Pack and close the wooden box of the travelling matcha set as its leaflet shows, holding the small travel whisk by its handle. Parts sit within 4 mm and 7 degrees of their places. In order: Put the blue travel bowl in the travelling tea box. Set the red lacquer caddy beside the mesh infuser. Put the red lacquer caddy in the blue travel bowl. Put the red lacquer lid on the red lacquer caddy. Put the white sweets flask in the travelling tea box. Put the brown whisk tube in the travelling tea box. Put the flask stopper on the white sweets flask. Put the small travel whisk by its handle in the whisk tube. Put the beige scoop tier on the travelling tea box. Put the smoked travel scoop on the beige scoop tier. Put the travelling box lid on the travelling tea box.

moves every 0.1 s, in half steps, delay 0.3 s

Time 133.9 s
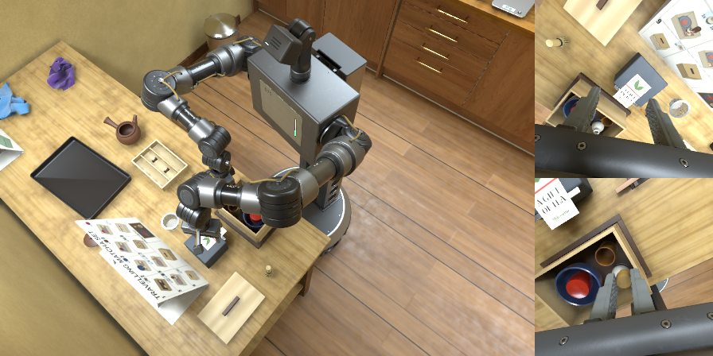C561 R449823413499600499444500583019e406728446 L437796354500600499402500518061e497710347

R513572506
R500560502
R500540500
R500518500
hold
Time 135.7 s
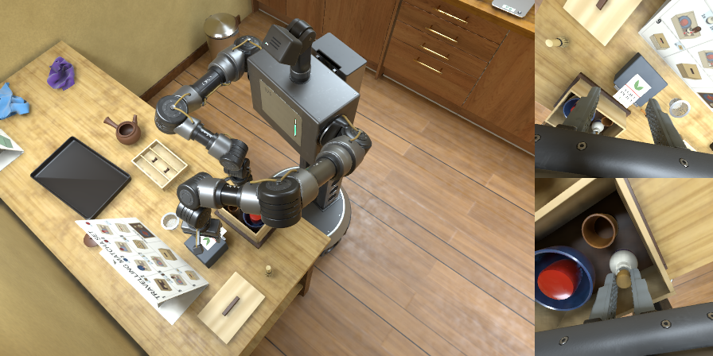C561 R458842415500600500444500583019e410744439 L437796354500600499402500518061e497710347

R500510500
R500506500
R500504500
hold
hold
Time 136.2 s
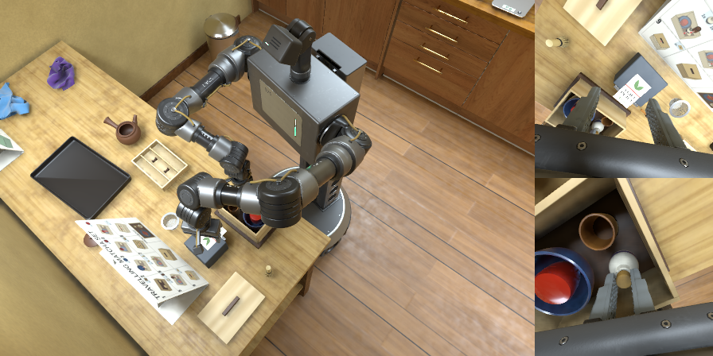C561 R458844415500600500443500583019e410746438 L437796354500600499402500518061e497710347

hold
hold
R500500500500500500509
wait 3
R500490500e504486499 L506502499500500500479
R500474500 L518508498502502500500
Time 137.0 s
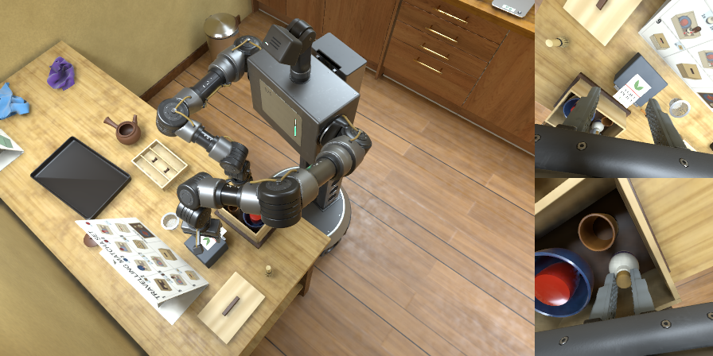C561 R458844415500600500443500582028e410746438 L437796354500600499402500518061e497710347

R500450502500502500500 L540520495502504500500
R499424504502506500500 L566536494500508500500
R483416512502520500540 L584548493500514500500
R459426529500536500540 L594554492500518500500
R434450549500556500540 L593558490500518500500
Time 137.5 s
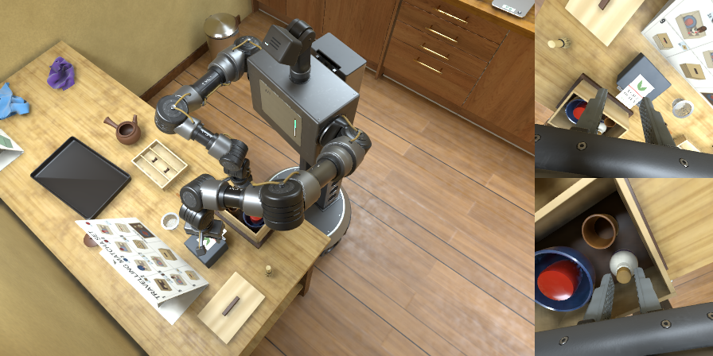C561 R458838415500600500444500583028e410739440 L442799354500600500402500519040e502712343

R413470562500572498540e424472586 L593560488500520500500
R398486568500586500531 L590560482500520500500
R394498566500592500500 L589560472500520500500e570532461
R395508562502592500500 L586564467502520498500e566540463
R394516556502586500500 L576568464502518500500e568560461
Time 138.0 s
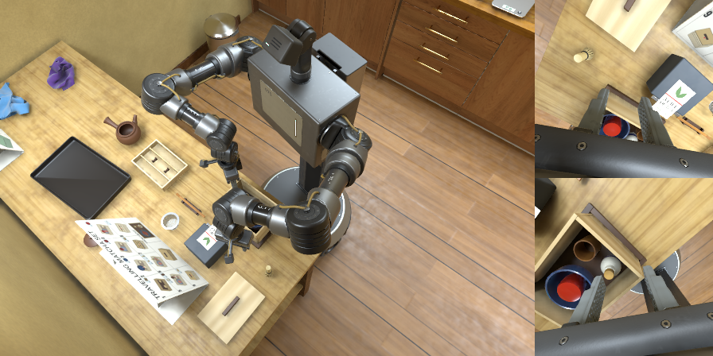C561 R444824425500600500483500598065e396729457 L464813351500600500406500534040e518719330

R402520551502572500500 L558568468500514500500e552566467
R413520543500556500500 L537566477500510500500
R434516533500538500500 L521554487
R454512522500522502500 L507538495
R475508511500510502500 L502522498498500500500
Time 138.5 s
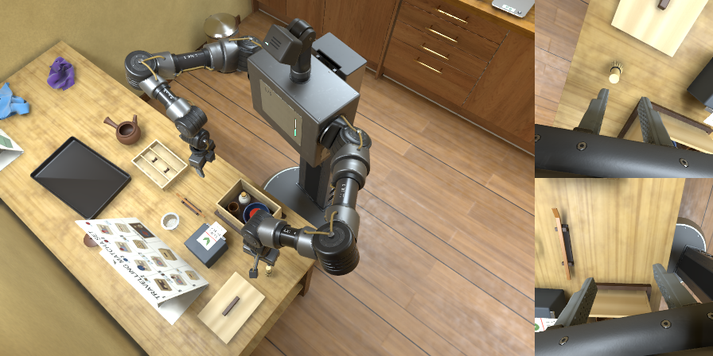C561 R420827439501600500551500586074e381733482 L482829343500600500412499547040e532732322

hold
R500500500500502500500
hold
hold
hold
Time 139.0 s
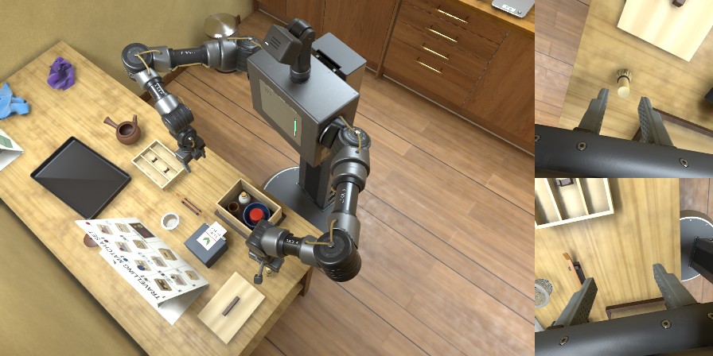C561 R411829443500600500563500578074e379735488 L483836342500600500413500549040e532736321

R500500500
L500506500
L500518500
L500530500e499536494
L500542500e501546492
L502542500
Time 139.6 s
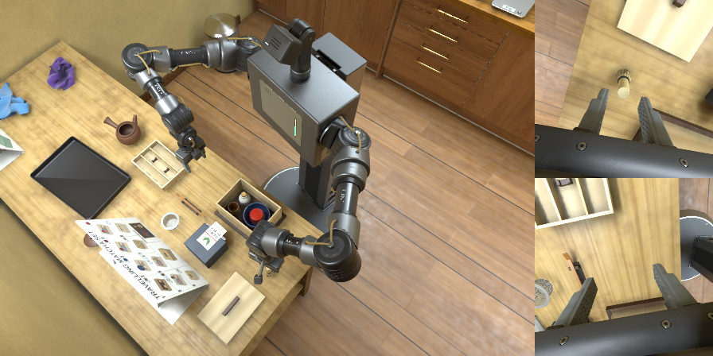C561 R412829443500600500563500578074e379735488 L483837342500600500413500548040e531736321

L502534500
L500518502
hold
hold
L500500500
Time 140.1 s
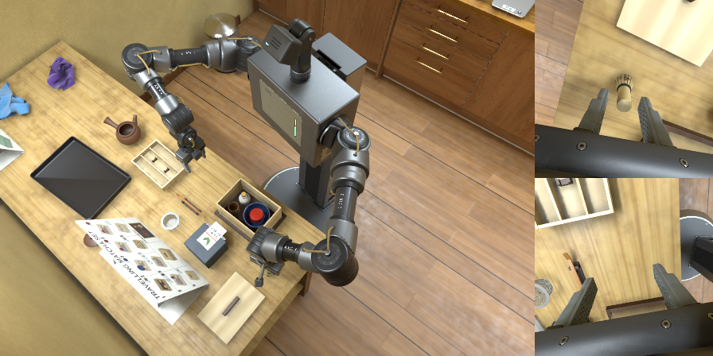C561 R412829443500600500563500578074e379735487 L484846342500600500413500548040e531744320

L500500498500500500475
hold
hold
hold
hold
hold
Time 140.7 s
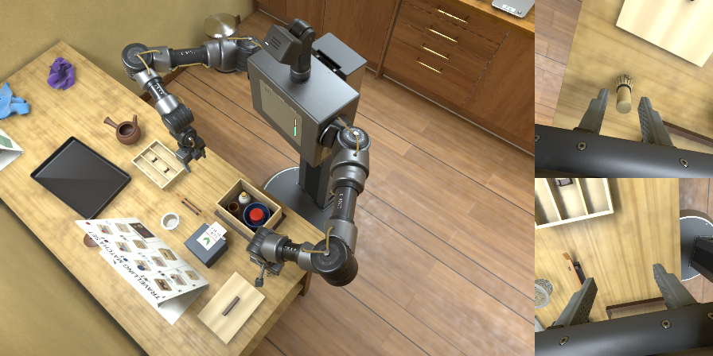C561 R412829443500600500563500578074e379735487 L483846342500600500413500548031e531745320

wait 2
L500484502
L499464504
L490436515500504500500
L479418529500508500500
L462410547500512500500
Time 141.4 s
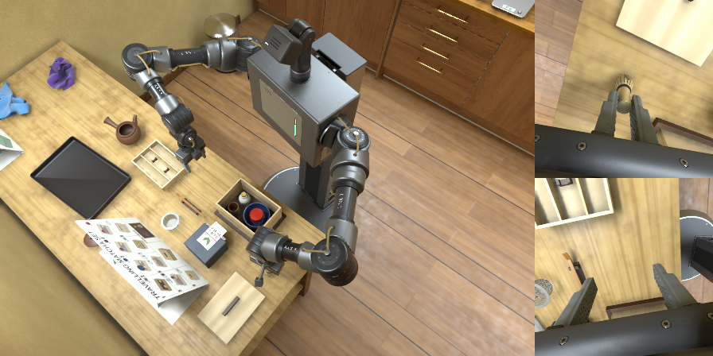C561 R412829443500600500563500578074e379735487 L483843342500600500413500548017e531743320

L449414561500516498500e441434530
L440418570500520498500e430434537
L437424575502520498500e429440541
L438432581502522500500e429446545
L440440584500522500500
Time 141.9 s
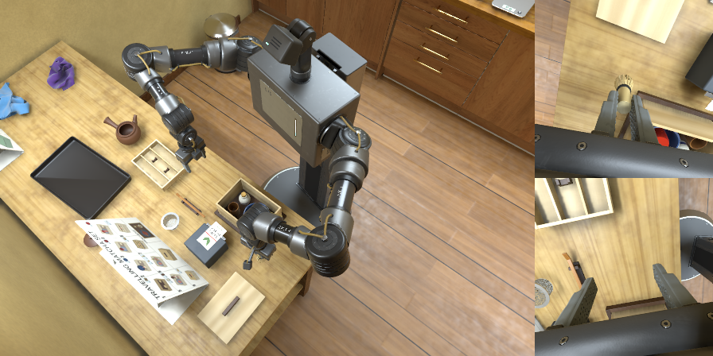C561 R412829443500600500563500578074e379735487 L474823353500600499418500558017e522728326

L441450592500522500500
L442460600500522500500
L445476606502522500500
L447490610502520500500
L455510609502518500500e414500571
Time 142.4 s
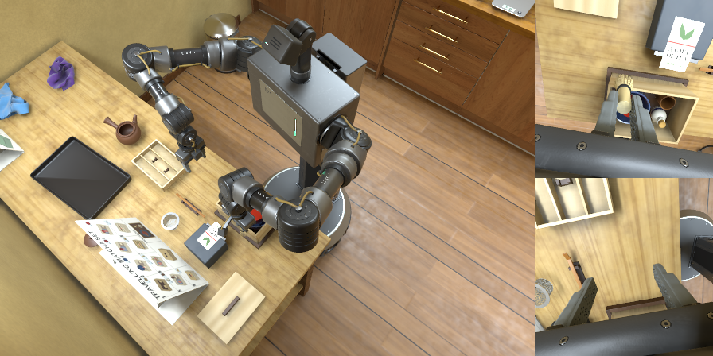C561 R412829443500600500563500578074e379735487 L460809375500600500430500572017e503717338

L461528604500516500500e416510571
L472548582500514502500
L483562557
L493570527500504500500
L499570508500502500500
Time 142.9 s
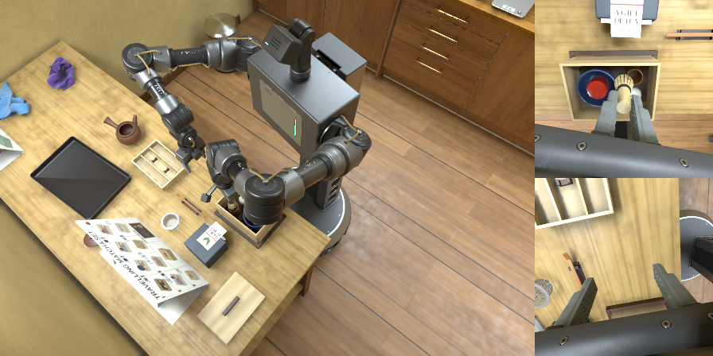C561 R412829443500600500563500578074e379735487 L449812400500600500442500581017e483718355

L500556500
L500538500
L500518500
hold
hold
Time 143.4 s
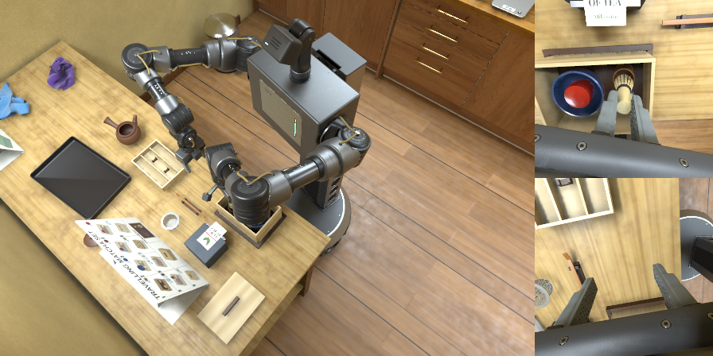C561 R412829443500600500563500578074e379735487 L448827403500600500443500582017e477730357

hold
L500502500
L502506500
L502516500
L502524500
L500536500
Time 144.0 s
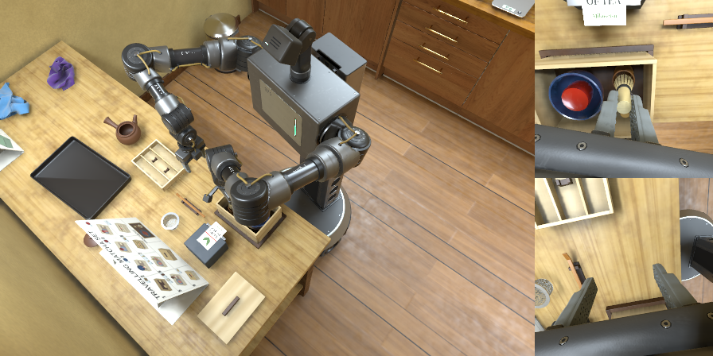C561 R412829443500600500563500578074e379735487 L448828403500600500443500582017e477731357

L500546500
L500550500
L500548500e492534501
L500538500e494526501
L502526500e496516501
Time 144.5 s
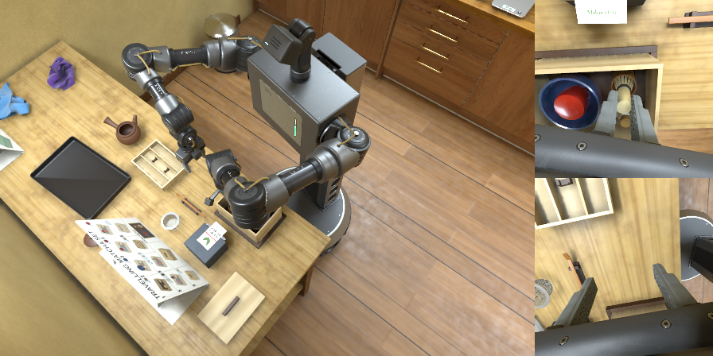C561 R412829443500600500563500578074e379735487 L449837403500600500443500582017e475738357

L500514500
L500508500
hold
hold
L500500500500500500511
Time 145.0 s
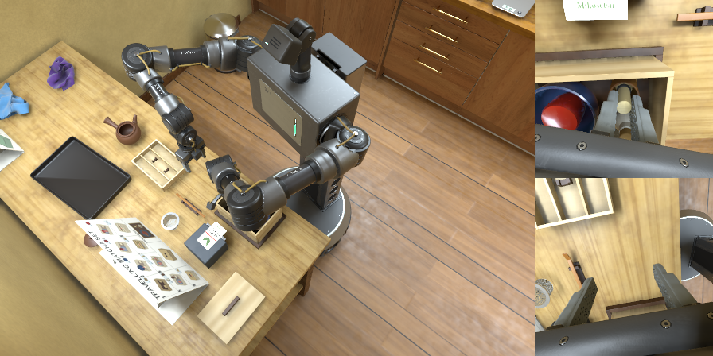C561 R412829443500600500563500578074e379735487 L448843403500600500443500582017e474743358

hold
hold
hold
R498500500 L500498500
R486500504 L502486500
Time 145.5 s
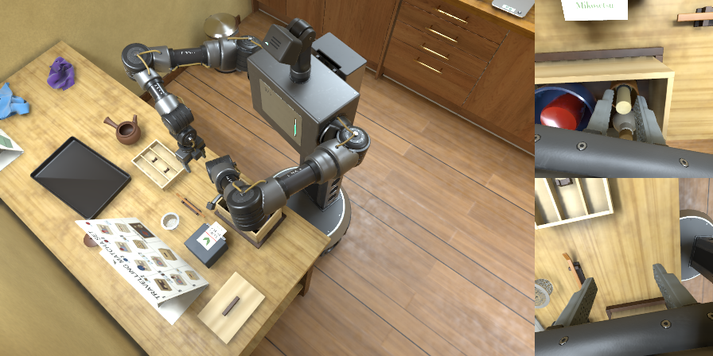C561 R412829443500600500563500578074e379735487 L448843403500600500443500582028e474743358

R467502508 L502468500
R437506514 L500444498
R410510518500502500500 L497428494500498500508
R392514520 L492430473500494500500
R388514520500504500500 L487446445500492500500
R386516523e492508549 L481470414500488500500
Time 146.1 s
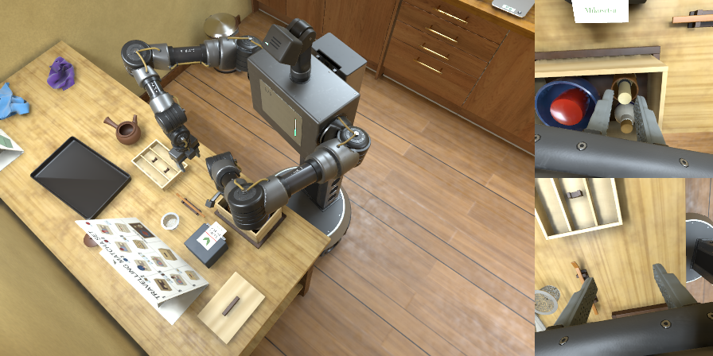C561 R401830445500600500563500577074e376736495 L448834402500600500443500582028e476735357

R388520526e495510539 L475490396502486500500
R398530537500502502500e493518543 L474506388502482500500
R412540550500504502500e493522543 L471512387500482500500
R439552544 L474512388498482500500
R464558531 L476508394498484500500e522506479
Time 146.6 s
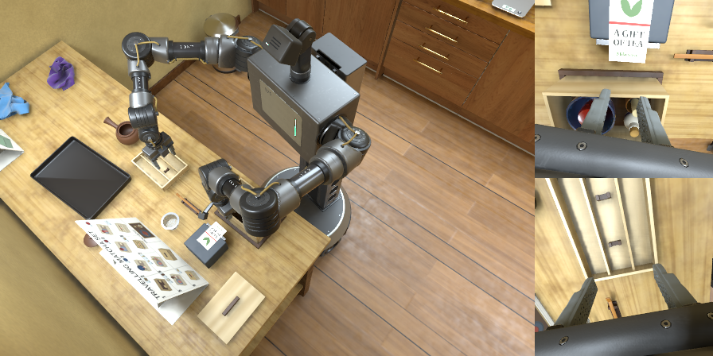C561 R374835452501600500565499576074e374740507 L443827383500600501435499576036e485731347

R484550514 L482506406500488500500e518502484
R497532504 L486502421500492500500
R500514500 L491500445498494502500
L496500468
R500500500 L496500486
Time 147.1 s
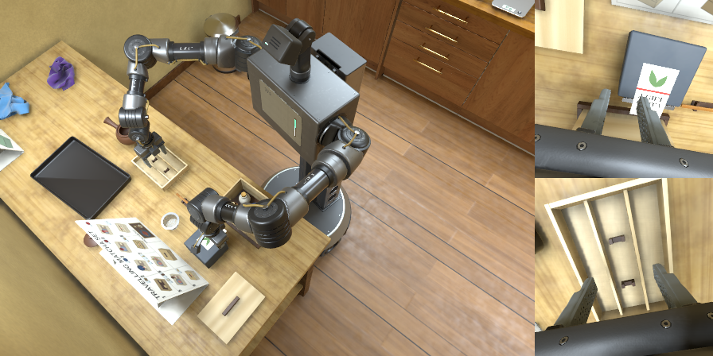C561 R365847459500600500566499575074e373746511 L438829359500600501426500568036e491733342

L497498494500500500500
hold
hold
hold
hold
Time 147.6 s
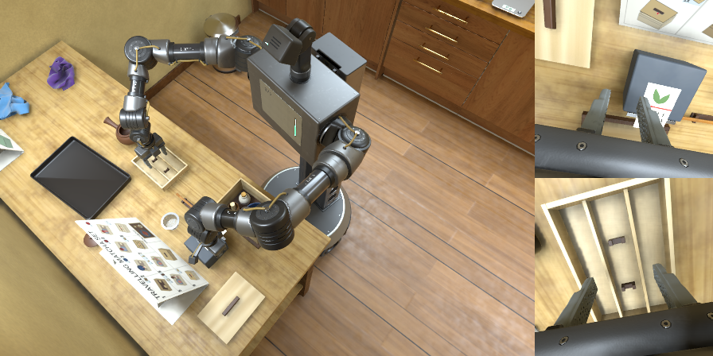C561 R365847459500600500566500575074e373747511 L437829354500600500425500567036e491733341

hold
L500500502
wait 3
R500512500
R500524500
R500540500
R500546500
R500540500
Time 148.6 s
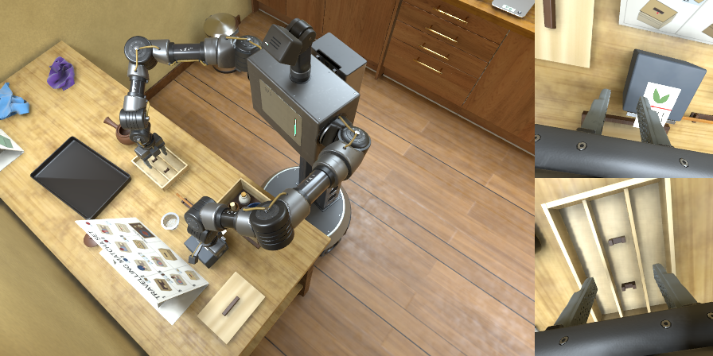C561 R365849459500600500566500575074e373748510 L437829354500600500425500567036e491733341

R500526500
R500512500
hold
hold
R500498500498500500477
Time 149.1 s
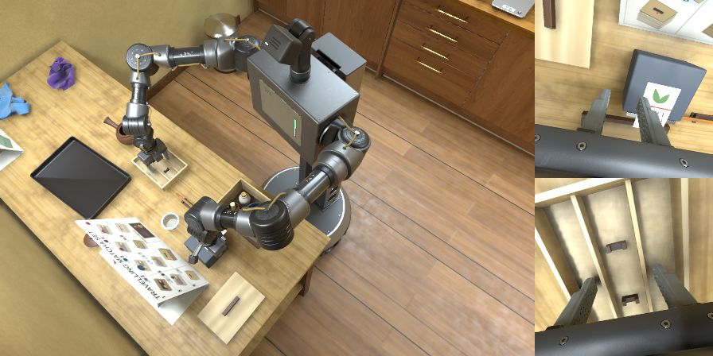C561 R365857459500600500566500575074e373754508 L437829354500600500425500567036e491733341

hold
hold
hold
hold
hold
R502500500500500500494
